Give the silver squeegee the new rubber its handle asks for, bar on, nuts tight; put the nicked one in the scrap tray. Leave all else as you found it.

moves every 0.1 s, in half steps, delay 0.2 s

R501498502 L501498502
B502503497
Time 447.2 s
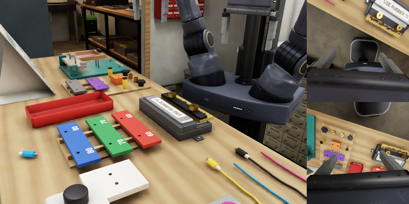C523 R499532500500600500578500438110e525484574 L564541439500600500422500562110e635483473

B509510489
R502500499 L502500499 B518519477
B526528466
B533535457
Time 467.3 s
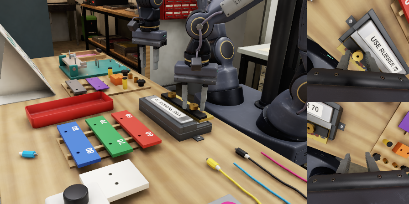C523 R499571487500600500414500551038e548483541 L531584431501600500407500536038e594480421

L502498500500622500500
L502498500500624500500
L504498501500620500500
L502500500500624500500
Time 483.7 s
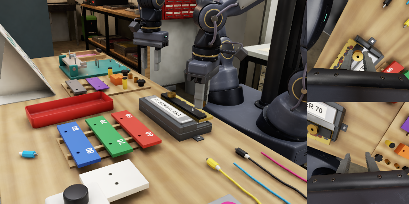C523 R500571485500600500414500551038e547483540 L535578424500600500449500414026e602479428

R507502489e501498490 L509500488498522500500
R507502489502502500500e504496484 L509498488500520500500
R510500486e507494481 L509498488500520500500
R512500485e509492480 L509498488500518500500
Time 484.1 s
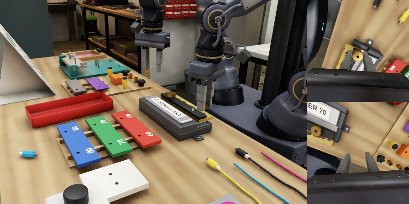C523 R501572483500600500414500551038e546483539 L537579421500600500436500423026e603479425

R512500485e512492478 L509498490500518500500
R510500484e511492480 L508498492500518500500
R510500484e509494482 L509500490500518500500
R512500485e509494482 L509500490500518500500
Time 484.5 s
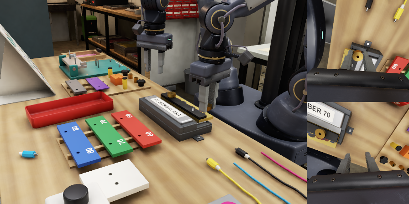C523 R503572480500600501414500552038e548482535 L538578418500600500426500433026e605479422

R512500485e511494482 L509498490500518502500
R512500485e508496484 L509498490500518502500
R510500484e508496484 L509498490500518500500
R510502484500502502500e509496482 L509500490500518500500
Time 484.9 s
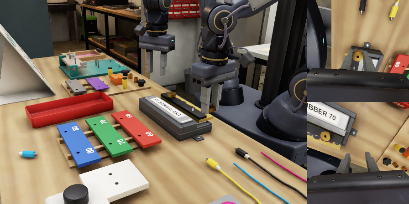C523 R505572476500600501414500552038e550480531 L540578416500600500417500444026e606479419

R512502485e511496482 L509498490500518500500
R512502485e509496482 L509498490500518500500
R513500481e510496476 L509500490500522500500
R528504454498502500500e526492445 L517504475500552500500
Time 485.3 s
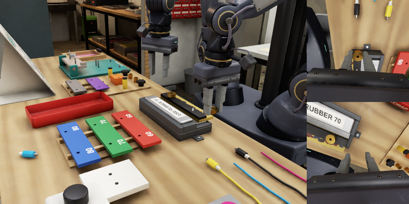C523 R507573473499600501415499552038e552480527 L541578414500600501410500455026e608479417

R548510423e543494412 L527512457500590500500
R551510420500502500500e545498412 L527532457500610500500
R537508441e535504437 L518550476500610500500
R519504472e519502466 L508556494498598500500
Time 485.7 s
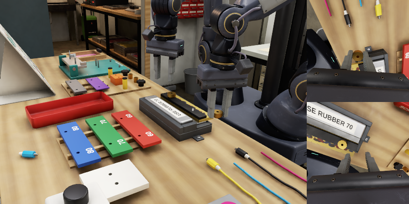C523 R512574463500600500415500553038e557478515 L544580408500600501400500493026e610480413

Re507502487 L502552499500580502500
R502498500 L502540500500548502500
L502528500500518500500
L501518502
